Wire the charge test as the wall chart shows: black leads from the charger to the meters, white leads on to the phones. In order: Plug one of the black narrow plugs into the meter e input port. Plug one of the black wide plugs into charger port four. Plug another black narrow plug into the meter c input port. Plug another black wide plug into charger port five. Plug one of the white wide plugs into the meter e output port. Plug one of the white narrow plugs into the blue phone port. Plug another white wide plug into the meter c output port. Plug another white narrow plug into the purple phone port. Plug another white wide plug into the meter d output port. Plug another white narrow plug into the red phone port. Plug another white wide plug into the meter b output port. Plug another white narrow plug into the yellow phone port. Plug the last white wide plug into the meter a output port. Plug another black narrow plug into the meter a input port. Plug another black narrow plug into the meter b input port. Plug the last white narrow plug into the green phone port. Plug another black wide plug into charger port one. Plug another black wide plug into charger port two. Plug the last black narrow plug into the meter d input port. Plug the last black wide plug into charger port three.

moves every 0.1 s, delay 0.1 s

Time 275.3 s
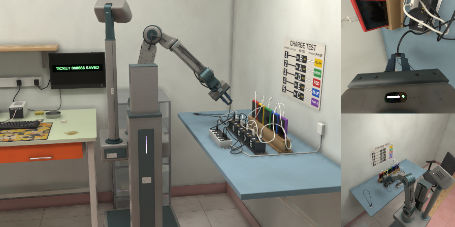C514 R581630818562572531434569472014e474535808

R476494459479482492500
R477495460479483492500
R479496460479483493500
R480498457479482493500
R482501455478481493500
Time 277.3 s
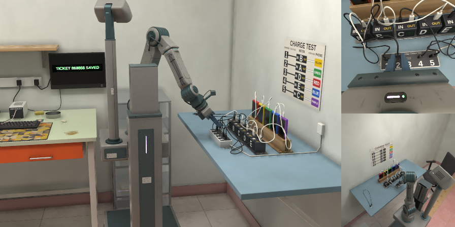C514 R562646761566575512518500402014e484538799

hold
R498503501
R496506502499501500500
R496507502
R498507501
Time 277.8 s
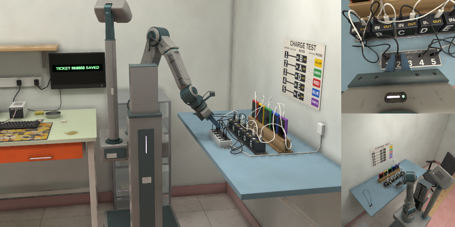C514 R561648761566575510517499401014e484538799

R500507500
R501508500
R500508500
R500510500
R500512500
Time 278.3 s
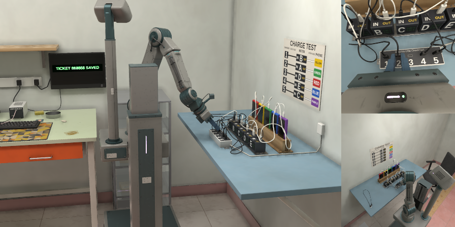C514 R561652761566574510517499401014e488539798

R500513500
R500510500
hold
R500506500
R500502500
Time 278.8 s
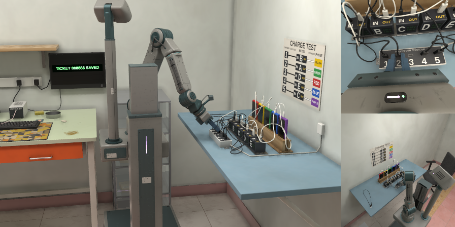C514 R560653761567573511517499401014e489540798

R500500500
R500498500
R500497500
hold
hold
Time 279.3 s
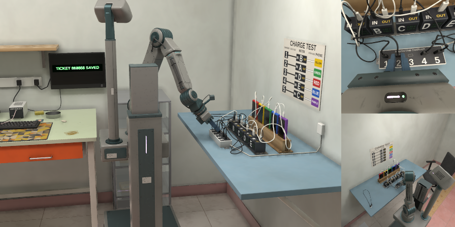C514 R561653761565575510517499401014e488540798

R500497500500500499510
R500497500500500499509
hold
hold
R499500500
R496497500
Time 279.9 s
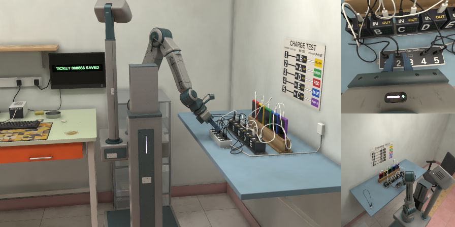C514 R561652761566575510517499401023e488539798

R492491499
R486482498
R481474499
R481468506502500504500
R485466516503500508500
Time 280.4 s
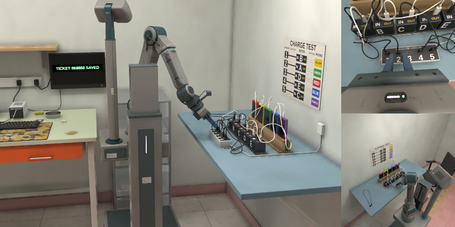C514 R555644761566575510517499401023e473536800

R492472529504500513500
R496480540505501517500
R499489549505502522500
R499494556505503525500
R498500562505504527500
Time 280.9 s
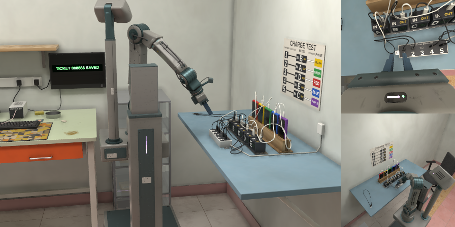C514 R552633779544588516514511402023e460534804

R498504565506504528500
R498507567505505529500
R499509567504505529500
R499510567503504529500
R499511566502504529500e553512516
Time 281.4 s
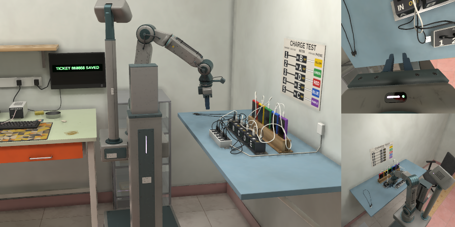C514 R551636815495598521497521402023e477536809

R499511565501504529500
R499512564501504528500
R499513563500503527500
R499513560499503526500
R499515558498503525500
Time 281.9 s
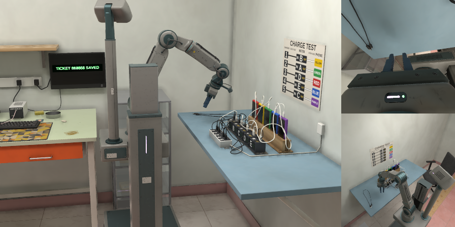C514 R550641844455587522483516403023e504547822

R500519557498502525500
R501524555497502524500
R501528550497501522500
R500524540498501517500
R500518528499501512500
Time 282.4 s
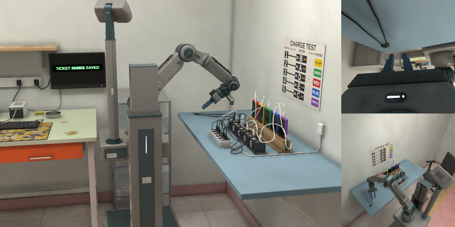C514 R550652871425563520476502403023e526569837

R500509515499501507500
hold
R500501501
hold
hold
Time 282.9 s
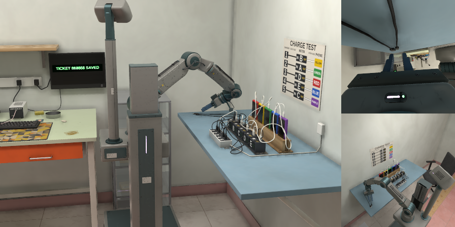C514 R550656877420556520475499403023e529574839

R499504500501501499496
R498508500501502499500
R497513501501503499500
R496515502501503499500
R492512502
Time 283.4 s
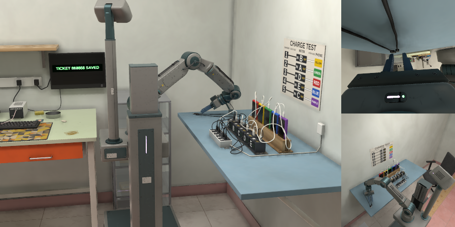C514 R549660877421557523472500404023e529575839

R489507503500501500500
R487503504
R487502504
R490502503
R494502502
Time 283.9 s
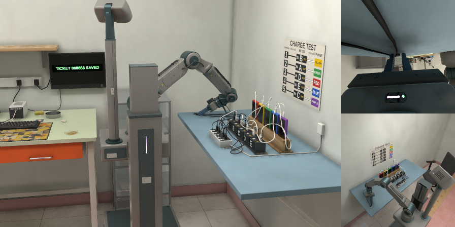C514 R544662879421557524471501404019e527572840

R497503501500500500500
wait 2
R497502501
hold
R496501502
hold
R497502501
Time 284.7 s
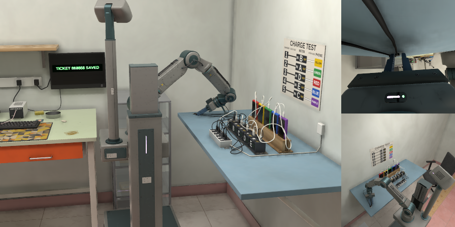C514 R543662879422557524471501404019e527572840

hold
hold
R499503501500500500480
hold
hold
hold
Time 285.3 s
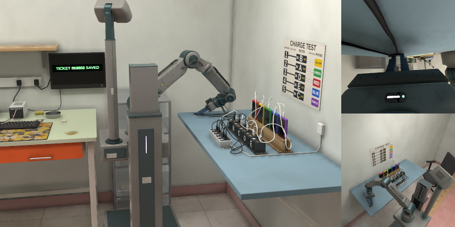C514 R543662879421557524471501404011e527572840

R498499501
R498494501
R499485498500500499500e495490493
R501475494500500498500
R502471483501500495500
R501472470502500491500
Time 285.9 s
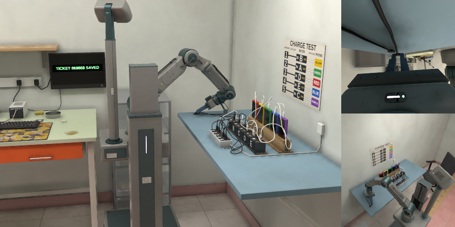C514 R543656878422558524471501404010e523566837

R502475457502499487500
R502477450502499484500
R503478447502498483500
R502478446502498483500
R503479447501498484500
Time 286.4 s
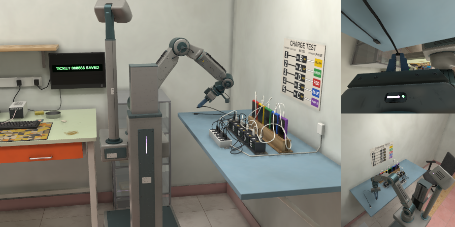C514 R544642852441576526475513404010e507549823

R503480449500498484500
R504481449500498484500
R507482447500497483500
R510483445500497483500
R513485444500497483500
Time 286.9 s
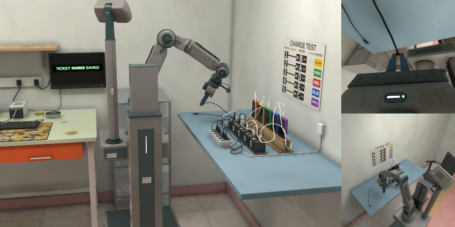C514 R546634829461589525483520404010e490540813

R516486444499497483500
R517487443499497483500
R517487445499497483500
R516488446498497483500
R517488447498497484500
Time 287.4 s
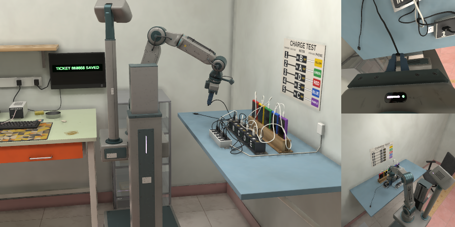C514 R554627800488596523494523403010e482537807

R518488446498497483500
R522491445497497483500
R526494446497498482500
R530499448497497483500e513504486
R531501450496497484500e516506484
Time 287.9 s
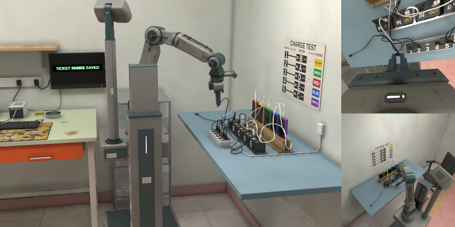C514 R565622773515597519505519402010e484538801

R531502451496497484500
R533503452496498483500
R535509454495498483500
R536517460495498483500
R535526470495498485500
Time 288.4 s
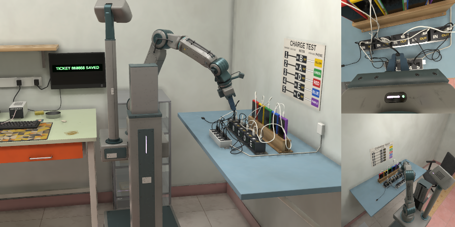C514 R581625749540591514514509401010e495543792

R534532478496498486500
R529532487496499490500
R524529495498500494500
R517523501499500497500
R512517502
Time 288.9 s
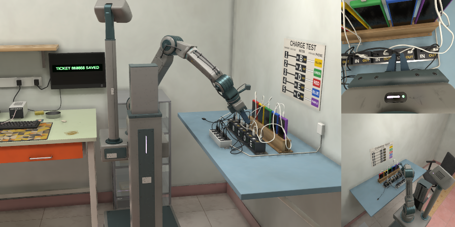C514 R597640741555583510517500401011e505550785

R507510502
R503504502
hold
hold
hold
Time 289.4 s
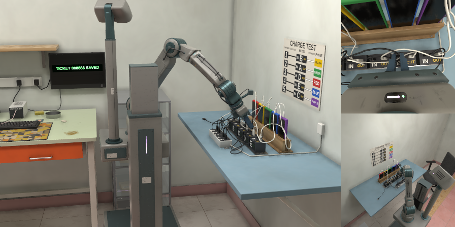C514 R598642741555583510517500402011e507551784

R502502502
R503503502499500500500
R503506502
R501508501
R498507499
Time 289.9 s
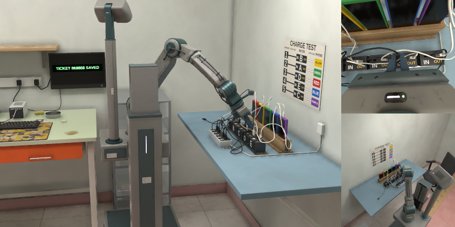C514 R599644742555583509517499402011e508552784

R497503498
R496500498
R497500499
R496500498
R496500498
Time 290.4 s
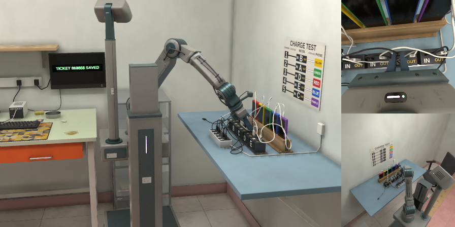C514 R598645741555583509517499402011e507551784

hold
hold
R499502500
R499504500
R499506500
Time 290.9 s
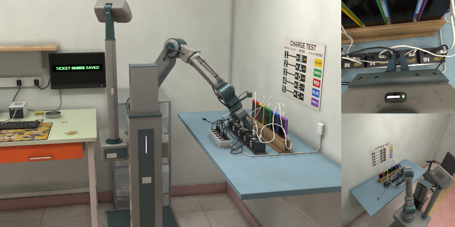C514 R597646741556583509517499402011e507551783

R499508500
R499511500
R499513500
R499511500
R499510500500501502500
